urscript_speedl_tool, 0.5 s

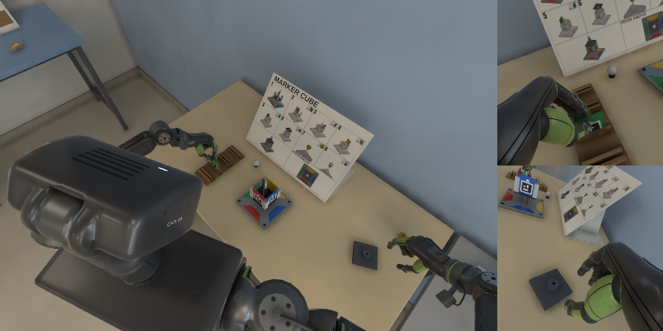R 417 795 202, -27 95 12, -30 -21 93, 26, tips 15 18 125, 15 75 125, 6 44 74, -10 40 66, -21 39 60. L -147 840 583, 31 92 -24, -72 7 -69, 0, tips 15 -38 124, 23 -52 125, 6 -51 125, -10 -41 63, -21 -39 57. Base. Camera 907, -1 84 55, 100 1 0

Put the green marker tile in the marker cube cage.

speedl(in_tool([0.000, 0.000, 0.000, 0.00, 0.00, 0.00]), a=5) # right
rq_move(185) # right
set_thumb([0.000, 0.000, 0.000]) # right
set_index([0.000, 0.000, 0.000]) # right
set_middle([0.000, 0.000, 0.000]) # right
set_ring([0.000, 0.000, 0.000]) # right
set_little([0.000, 0.000, 0.000]) # right
speedl(in_tool([0.067, -0.013, -0.089, -0.08, 0.01, 0.19]), a=5) # left
rq_move(255) # left
set_thumb([0.000, 0.000, 0.000]) # left
set_index([-0.001, 0.003, -0.001]) # left
set_middle([0.000, 0.000, -0.002]) # left
set_ring([0.000, 0.000, -0.008]) # left
set_little([0.000, 0.000, -0.006]) # left
set_base([0.000, 0.000, 0.000])
